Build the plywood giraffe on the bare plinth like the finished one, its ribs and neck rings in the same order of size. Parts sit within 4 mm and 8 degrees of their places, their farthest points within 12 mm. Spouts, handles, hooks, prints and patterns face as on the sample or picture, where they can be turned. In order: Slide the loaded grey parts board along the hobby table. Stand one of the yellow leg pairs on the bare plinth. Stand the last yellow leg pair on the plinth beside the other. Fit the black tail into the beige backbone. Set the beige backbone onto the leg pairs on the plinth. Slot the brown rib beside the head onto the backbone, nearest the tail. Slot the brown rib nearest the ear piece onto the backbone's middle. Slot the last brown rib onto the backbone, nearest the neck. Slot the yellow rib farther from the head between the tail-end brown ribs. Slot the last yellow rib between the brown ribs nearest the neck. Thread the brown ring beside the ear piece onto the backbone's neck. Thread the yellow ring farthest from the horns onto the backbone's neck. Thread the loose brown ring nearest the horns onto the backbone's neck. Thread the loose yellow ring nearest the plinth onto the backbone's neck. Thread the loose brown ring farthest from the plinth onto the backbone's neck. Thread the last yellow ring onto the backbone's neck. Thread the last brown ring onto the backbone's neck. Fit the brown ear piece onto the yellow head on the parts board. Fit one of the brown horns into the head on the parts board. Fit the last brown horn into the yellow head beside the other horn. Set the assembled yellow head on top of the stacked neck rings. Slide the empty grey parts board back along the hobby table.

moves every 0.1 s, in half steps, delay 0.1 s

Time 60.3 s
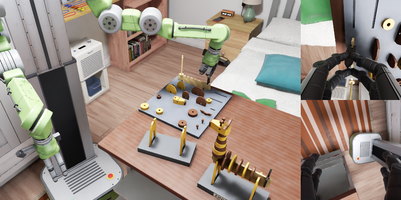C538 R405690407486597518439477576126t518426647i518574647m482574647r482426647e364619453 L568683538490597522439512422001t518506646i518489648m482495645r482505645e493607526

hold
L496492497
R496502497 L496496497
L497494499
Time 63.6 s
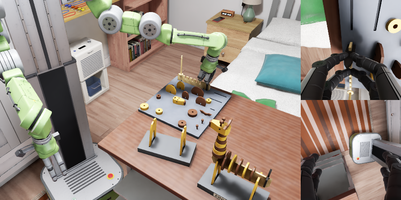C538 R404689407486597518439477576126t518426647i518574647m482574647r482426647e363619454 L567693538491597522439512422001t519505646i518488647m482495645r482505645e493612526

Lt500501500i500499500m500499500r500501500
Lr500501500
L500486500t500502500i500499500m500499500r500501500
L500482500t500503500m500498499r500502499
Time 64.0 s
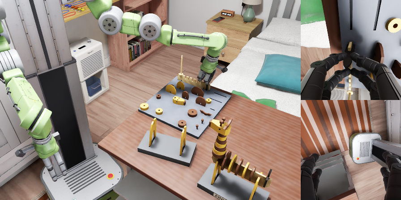C538 R404689407486597518439477576126t518426647i518574647m482574647r482426647e363619454 L567693538490597521439511422005t519506645i518484648m482493645r482507645e492614526

L497474499501500497500t500507501i500497500m500495500r500505500
Re507494505 L496460497t500515501i500491499m500489501r500511501e534482511
L496436497i500492499m500488502r500512502e532476512
L496424500t500502500i500502499m500496501r500503501e530470513
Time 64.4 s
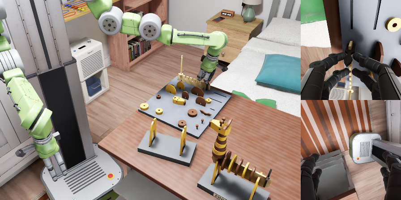C538 R405689407486597518439477576126t518426647i518574647m482574647r482426647e363619454 L567691538490597522439511422016t519513646i518482648m482488645r482512645e492613526

L488440507494500494500t500499500i500504499m500499500r500501500
L473472517487498493500t500498500
L453512531481498490500i500501500
L443538541477498488500m500499500
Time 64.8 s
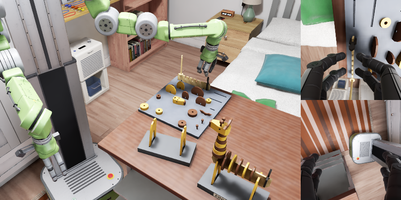C538 R404689407486597518439477576126t518426647i518574647m482574647r482426647e363618454 L565679540494598518439510421020t519518646i518482646m482483646r482517646e487613528

L445550537478500489500
L458548528483500491500
L476540514491500496500
L488528502
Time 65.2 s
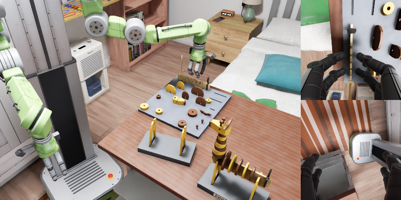C538 R404689407486597518439477576126t518426647i518574647m482574647r482426647e363618454 L556688547502600503440503420020t519518646i518482647m482482646r482517646e474622534

hold
L492504498
hold
hold
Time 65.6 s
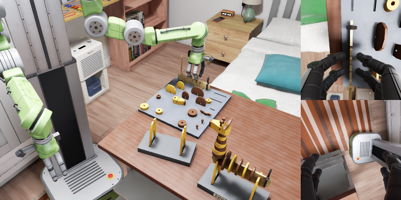C538 R405689407486597518439477576126t518426647i518574647m482574647r482426647e364618453 L556692548502600501440502420020t519518646i518482647m482482646r482517646e473624534

hold
hold
L495520498498498501500
L495538498497498502500
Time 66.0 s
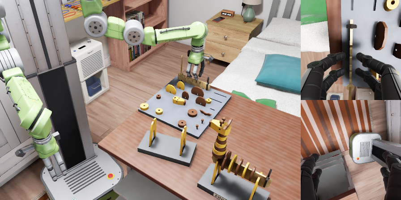C538 R404689407486597518439477576126t518426647i518574647m482574647r482426647e363618454 L555692548502600501440502420020t519518646i518482647m482482646r482517646e473624534

L493544499
L493540499t500498500i500503500m500502500r500498500
L490530499t500495500i500505500m500504500r500496500
L492516498i500505500
